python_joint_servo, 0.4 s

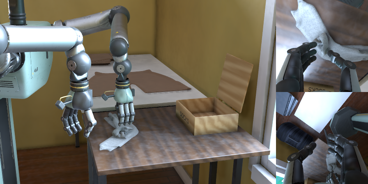R joints 136 61 -125 135 -80 21 5, 377 -290 173, -3 1 -100, -91 42 3, 31, tips 0 -25 145, 23 24 147, 0 24 146, -23 24 146. L joints 108 18 -112 110 -68 10 124, 460 50 79, 0 -1 -100, -55 83 0, 30, tips 0 24 145, 23 -23 147, 0 -23 147, -23 -23 147. Torso joints 637. Base. Camera 723 -1385 677, -13 94 -31, 99 14 0
right.servo_j([2.375, 1.057, -2.181, 2.361, -1.388, 0.367, 0.081])
right.gripper.move(0.031)
right.move_thumb(0.000, -0.025, 0.145)
right.move_index(0.023, 0.024, 0.147)
right.move_middle(0.000, 0.024, 0.146)
right.move_ring(-0.023, 0.024, 0.146)
left.servo_j([1.881, 0.314, -1.957, 1.920, -1.194, 0.179, 2.170])
left.gripper.move(0.030)
left.move_thumb(0.000, 0.024, 0.145)
left.move_index(0.023, -0.023, 0.147)
left.move_middle(0.000, -0.023, 0.147)
left.move_ring(-0.023, -0.023, 0.147)
torso.move(0.637)
base.move(0.000, 0.000, 0.000)

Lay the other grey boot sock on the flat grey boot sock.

right.servo_j([2.374, 1.057, -2.181, 2.361, -1.388, 0.366, 0.081])
right.gripper.move(0.032)
right.move_thumb(0.000, -0.026, 0.145)
right.move_index(0.023, 0.024, 0.146)
left.servo_j([1.924, 0.188, -1.945, 1.894, -1.163, 0.229, 1.844])
left.move_thumb(0.000, 0.025, 0.145)
